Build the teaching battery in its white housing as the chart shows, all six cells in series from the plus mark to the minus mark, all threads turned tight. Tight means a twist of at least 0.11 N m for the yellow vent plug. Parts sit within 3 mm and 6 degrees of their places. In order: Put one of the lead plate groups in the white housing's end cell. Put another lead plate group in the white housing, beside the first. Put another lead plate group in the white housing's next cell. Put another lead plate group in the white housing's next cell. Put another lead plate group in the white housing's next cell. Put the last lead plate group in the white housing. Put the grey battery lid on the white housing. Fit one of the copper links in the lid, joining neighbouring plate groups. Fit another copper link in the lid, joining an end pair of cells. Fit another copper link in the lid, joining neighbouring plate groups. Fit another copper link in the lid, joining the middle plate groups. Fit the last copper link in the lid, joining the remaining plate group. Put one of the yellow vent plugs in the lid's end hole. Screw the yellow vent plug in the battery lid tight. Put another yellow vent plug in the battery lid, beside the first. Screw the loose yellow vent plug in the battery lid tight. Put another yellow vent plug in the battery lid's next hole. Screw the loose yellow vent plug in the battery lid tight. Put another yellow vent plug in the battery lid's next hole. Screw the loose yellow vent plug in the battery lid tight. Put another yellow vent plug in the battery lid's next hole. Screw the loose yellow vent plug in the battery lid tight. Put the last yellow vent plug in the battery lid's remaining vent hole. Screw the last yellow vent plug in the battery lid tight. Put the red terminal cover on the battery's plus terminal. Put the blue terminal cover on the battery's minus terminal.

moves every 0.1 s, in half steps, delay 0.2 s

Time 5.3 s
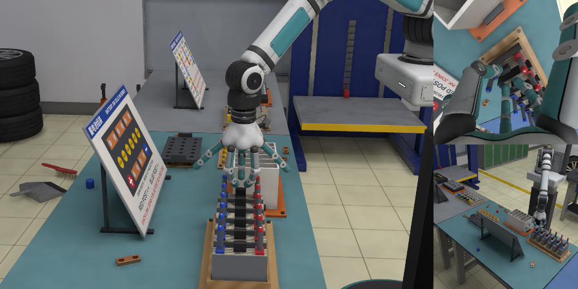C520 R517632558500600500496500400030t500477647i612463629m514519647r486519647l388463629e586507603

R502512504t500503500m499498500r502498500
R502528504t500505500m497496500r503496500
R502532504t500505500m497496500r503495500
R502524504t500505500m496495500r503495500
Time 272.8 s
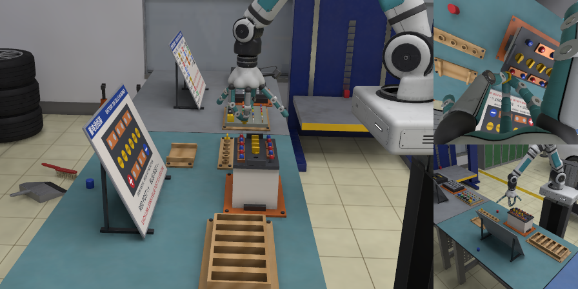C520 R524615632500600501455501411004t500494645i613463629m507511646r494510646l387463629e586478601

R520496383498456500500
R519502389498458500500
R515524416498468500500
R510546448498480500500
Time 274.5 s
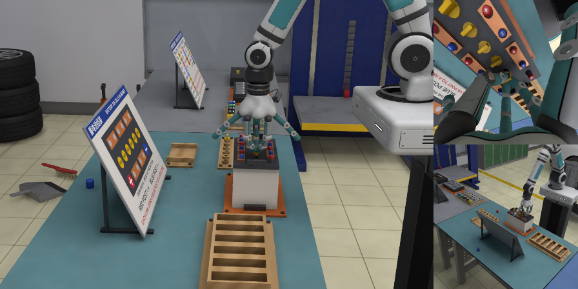C520 R529626600500600500496500400004t500494645i613463629m507511646r494510646l387463629e583478590

R504504502
R504508502
R504510502
R502510502500506502500
R502506500500542502500
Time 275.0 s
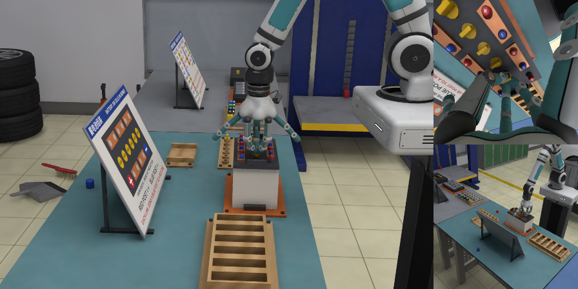C520 R529628600500600500496500400004t500494645i613463629m507511646r494510646l387463629e582479590

R502502498500582500500
R502500498500600500500
R502498498500602500500
R502498498500602500500
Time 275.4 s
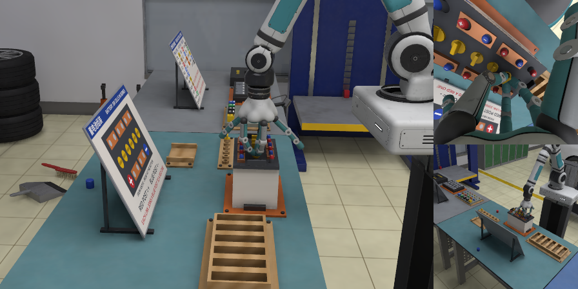C520 R529629600500600500448500415004t500494646i613463629m507510646r494511646l387463629e581479590

R502500500500602500500
R502500500500602502500
R500498500500602502500
R500498500498602500500
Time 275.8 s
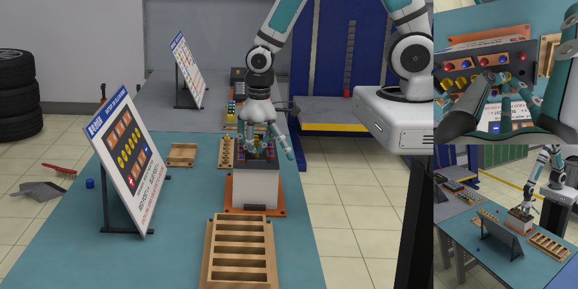C520 R529629599500600500403500475004t500494646i613463629m507510646r494511646l387463629e581479590

R500500500498602500500
R500500500500602500500
R500498500500600500500
R500500502500602500500
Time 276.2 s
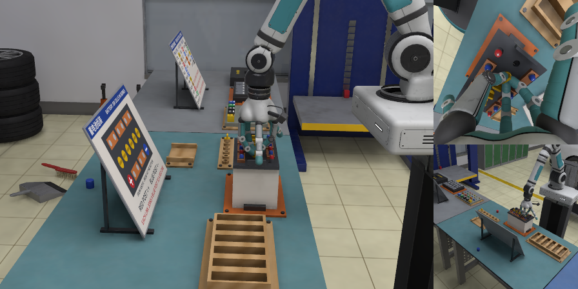C520 R529629599500600500414500550004t500494646i613463629m507510646r494511646l387463629e581479590

R500500502500602500500
R500498502500602500500
R500500502500602502500
R502500502500602502500
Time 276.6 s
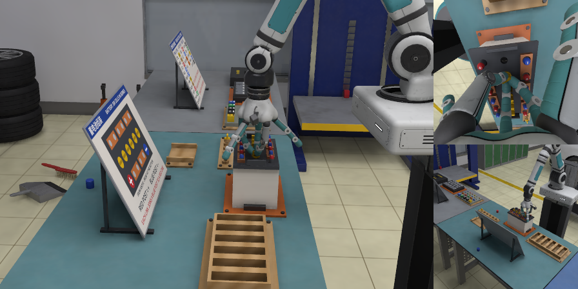C520 R529629599500600500473500596004t500494646i613463629m507510646r494511646l387463629e581479590

R502498502500602500500
R502500504500602500500
R502500504500602500500
R502498502500602500500
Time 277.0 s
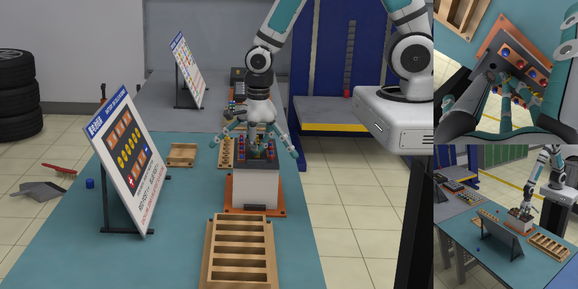C520 R529629599500600500548500588004t500494646i613463629m507510646r494511646l387463629e581479590

R502498502500602500500
R504500502500602500500
R504500502500598500500
R504498502500566500500
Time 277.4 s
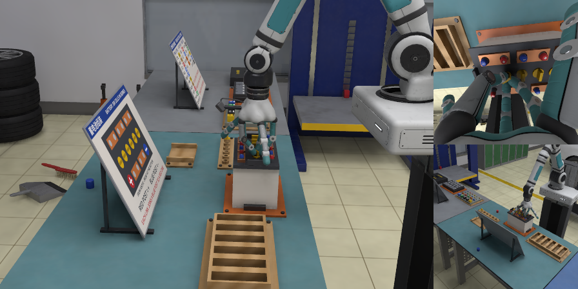C520 R528629599500600500596500529004t500494646i613463629m507510646r494511646l387463629e581479590

R504498500500526500500
hold
hold
Rt500515490m494490493r506489493
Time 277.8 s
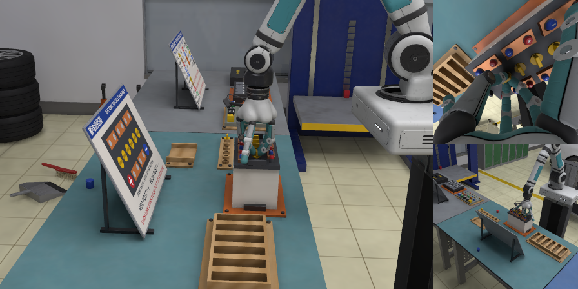C520 R529629600500600500600500500005t500494646i613463629m507510646r494511646l387463629e581479591

R502496500t500507496m497496497r502495497
Rt500499500m500501500r500501500
hold
Rm500500499r499500500
Rt500500499m500500499r499500499
R502492502t500498499m501501499r498501499
R502484502500494500500t500493500m503503500r496504500
R502482502500458500500t500491501m503504501r495505501
